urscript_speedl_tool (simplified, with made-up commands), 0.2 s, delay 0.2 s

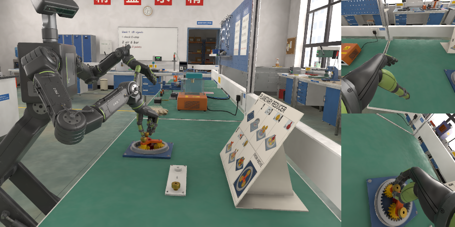R -100 330 1197, 0 100 0, 70 0 71, 18, tips 15 30 124, 24 63 125, 6 63 125, -10 40 59, -21 40 54. L -140 145 1600, 18 84 -52, -95 1 -32, 96, tips 15 12 123, 21 -106 124, 4 -106 125, -13 -107 122, -28 -104 102. Base. Camera 399, 0 20 98, 100 -2 0

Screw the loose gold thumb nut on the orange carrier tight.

right: speedl(in_tool([-0.001, -0.001, -0.002, -0.02, 0.02, 1.29]), a=5)
right: rq_move(243)
right: set_thumb([-0.010, -0.070, 0.022])
right: set_index([0.008, 0.043, 0.014])
right: set_middle([0.001, 0.036, 0.014])
right: set_ring([0.001, -0.001, 0.005])
right: set_little([0.000, 0.000, 0.000])
left: speedl(in_tool([-0.003, -0.001, 0.000, 0.00, 0.00, 0.00]), a=5)
left: rq_move(0)
left: set_thumb([0.000, 0.000, 0.000])
left: set_index([0.000, 0.000, 0.000])
left: set_middle([0.000, 0.000, 0.000])
left: set_ring([0.000, 0.000, 0.000])
left: set_little([0.000, 0.000, 0.000])
set_base([0.000, 0.000, 0.00])
